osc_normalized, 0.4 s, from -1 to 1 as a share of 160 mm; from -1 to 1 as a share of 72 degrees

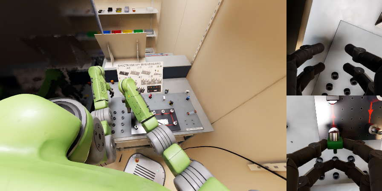R 392 242 134, -1 -3 -100, -89 -45 2, 18, tips 18 -15 146, 18 18 146, -18 5 142, -18 -5 142. L 441 502 110, 0 0 -100, 74 -67 0, 32, tips 18 24 147, 18 -24 147, -18 -23 147, -18 24 147. Base. Camera 102 33 764, 56 23 -80, 39 -92 0

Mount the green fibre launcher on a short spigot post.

[-0.001, 0.001, -0.006, 0.000, 0.000, 0.000, 0.95, 0.000, 0.000, 0.000, 0.000, 0.000, 0.000, 0.000, 0.000, 0.000, 0.000, 0.000, 0.000, 0.000, 0.000, 0.000, 0.000, 0.000, 0.000, 0.49, 0.000, 0.000, 0.000, 0.000, 0.000, 0.000, 0.000, 0.000, 0.000, 0.000, 0.000, 0.000, 0.000, 0.000, 0.000]
